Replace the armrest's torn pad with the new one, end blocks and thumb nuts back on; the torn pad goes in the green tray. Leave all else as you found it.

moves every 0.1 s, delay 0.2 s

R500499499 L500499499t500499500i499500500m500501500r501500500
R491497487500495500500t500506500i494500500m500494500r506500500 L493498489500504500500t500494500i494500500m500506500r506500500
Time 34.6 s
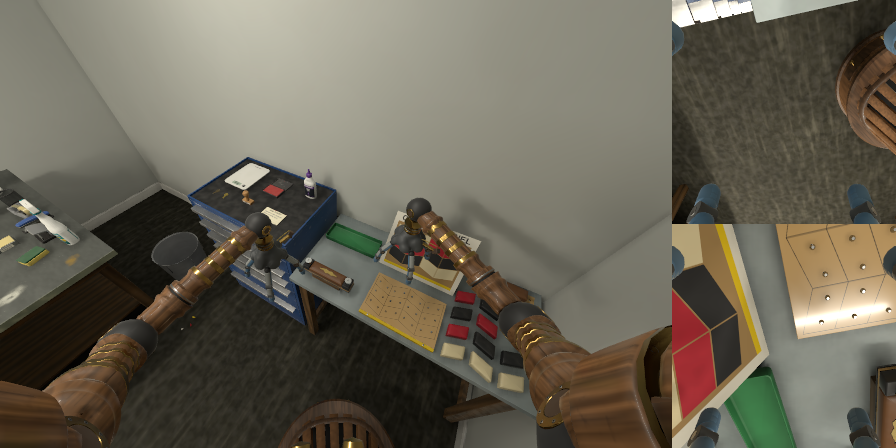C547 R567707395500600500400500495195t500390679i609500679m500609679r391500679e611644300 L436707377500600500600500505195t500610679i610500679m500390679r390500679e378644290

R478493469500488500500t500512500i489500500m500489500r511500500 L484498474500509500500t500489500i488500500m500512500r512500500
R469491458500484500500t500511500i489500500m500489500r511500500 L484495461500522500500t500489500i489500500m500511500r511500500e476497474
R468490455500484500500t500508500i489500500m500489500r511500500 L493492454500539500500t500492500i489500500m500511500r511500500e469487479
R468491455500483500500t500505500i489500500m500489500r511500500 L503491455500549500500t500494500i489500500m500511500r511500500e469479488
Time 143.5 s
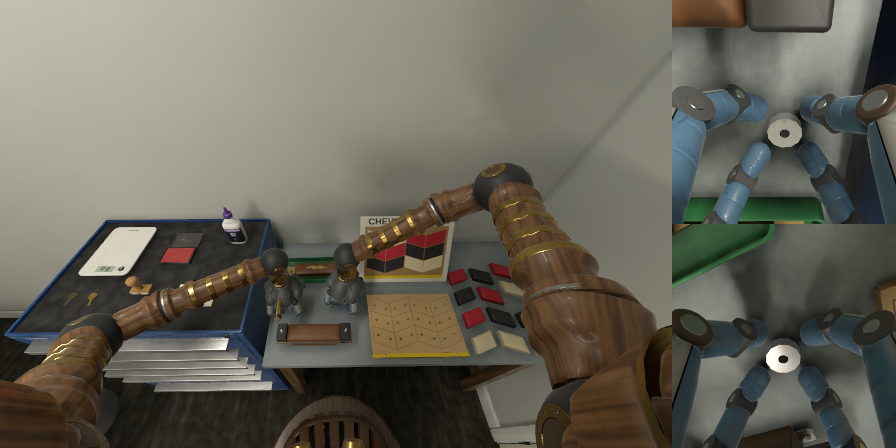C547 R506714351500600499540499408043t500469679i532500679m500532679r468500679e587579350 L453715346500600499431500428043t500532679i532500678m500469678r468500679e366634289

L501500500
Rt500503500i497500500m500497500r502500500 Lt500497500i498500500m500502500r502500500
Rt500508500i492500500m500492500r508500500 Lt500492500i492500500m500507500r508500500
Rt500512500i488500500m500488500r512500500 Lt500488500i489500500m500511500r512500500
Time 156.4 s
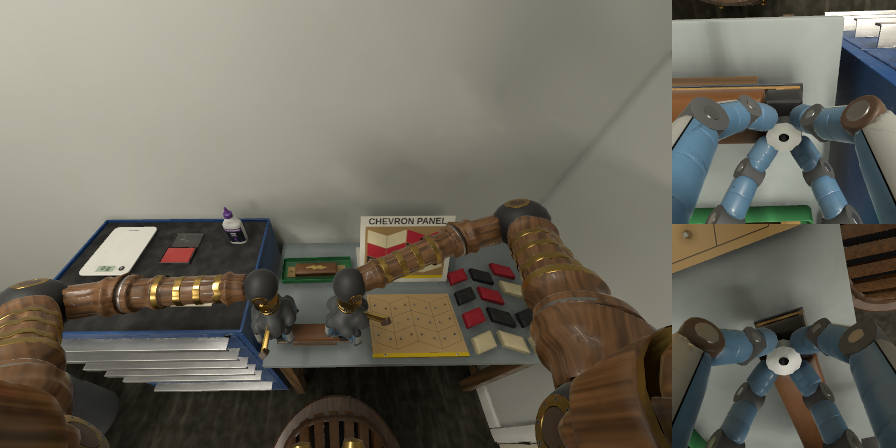C547 R506696319500600500407500464023t500478678i521500678m500521678r479500678e603598340 L453696318500600500422500438022t500520678i521500678m500479678r479500678e353606299

R501499499500553500500 L501499499500553500500
R501499499501553500500e506537474 L501499499500553500500
R501498499501553500500 L501499499500553500500
R501499498500554500500 L501499499499553500500t500488493m501518490r518498490
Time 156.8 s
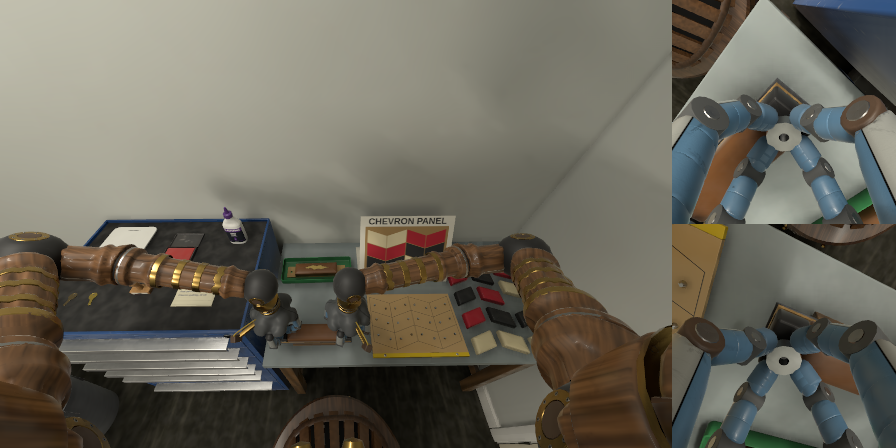C547 R505697319500600499415500553023t500478678i521500678m500521678r479500678e609620325 L453697318500600500403500525022t500521678i521500678m500479678r479500678e358583315

R501499498500554500500 L501499499499553500500
R501499498501553499500e494538467 L501499499500553500500
R500499498501553499500 L501499499500553499500
R500499498500553500500 L501499499500553499500e531462521
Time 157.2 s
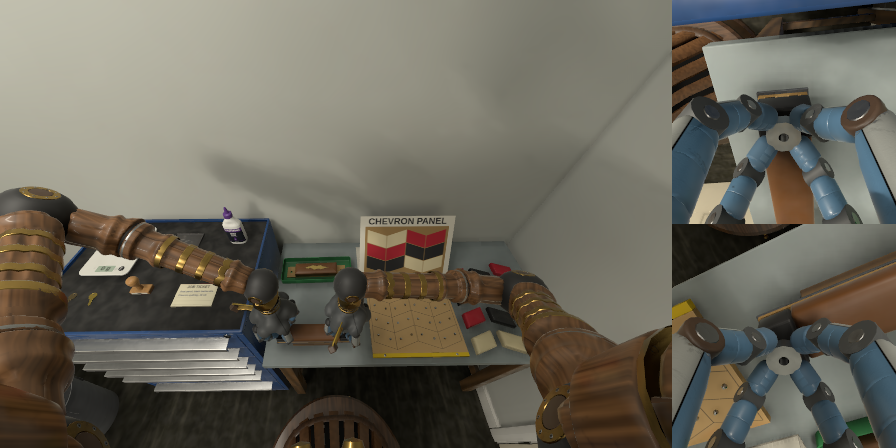C547 R505697319500600499482501598023t500478678i521500678m500521678r479500678e608638310 L453697318500600500453500588022t500521678i521500678m500479678r479500678e368567326

R500499499500553500500 L501499499500553500500
R501499498501552499500e481534462 L501499499500553500500
R500499498501552499500 L501498499500552500500
R500499499501549499500m500484492e478527467 L501498499500549500500
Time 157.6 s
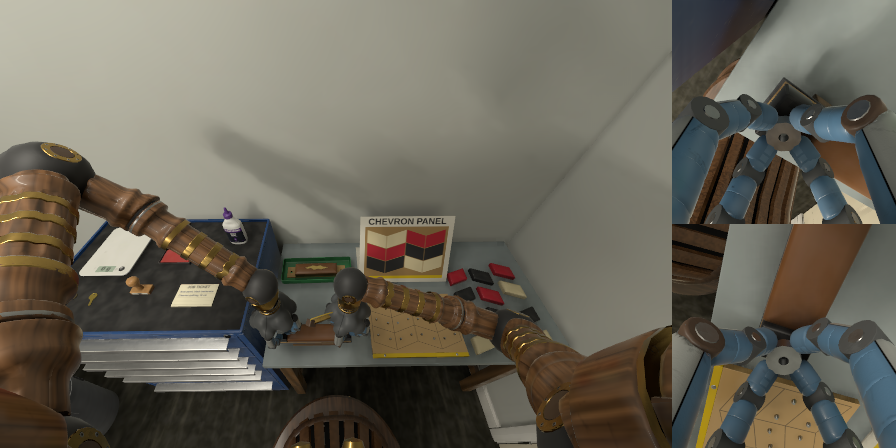C547 R505697319499600499551501586023t500478678i521499678m500521678r479500678e604651296 L453697318500600500522500597022t500520678i521500678m501479678r479499678e379555333

R500498499501531500500 L501499499500531500500
L501498499500511500500
R500499499500501499500
hold
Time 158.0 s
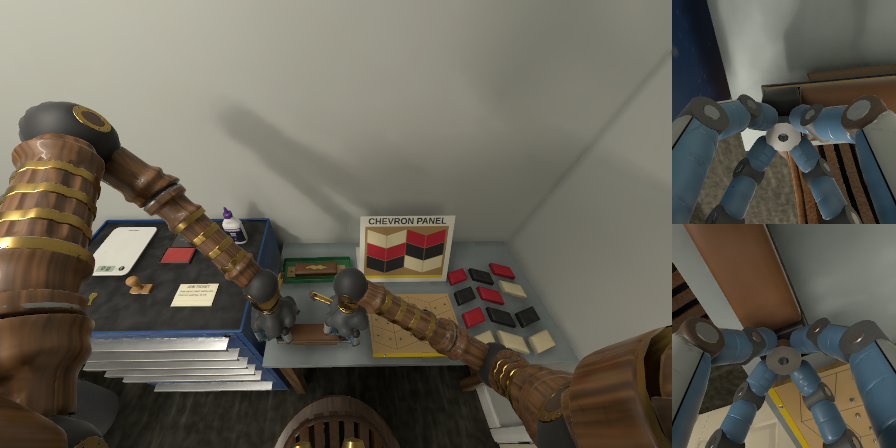C547 R505697319499600500594501535023t500478678i521499678m500521678r479500678e596662282 L453697319500600500579500561022t500520678i521500678m501479678r479499678e393543339

hold
R500498499501498500500t500509496i485499492m501487493r515501492e505494508 L500499498500497500500t500492496i488500494m500512494r512499494e493504497
R500498499501496500500t500503498i494500497m500495497r506500497e508491513 L500499499500496500500t500497499i495500498m500505498r505500498e488507496
R500499499500495500500t500499500i501500500m500501500r499500500e506493511 L500499499500495500500t500501500i500499500m500499500r499500500e491506497
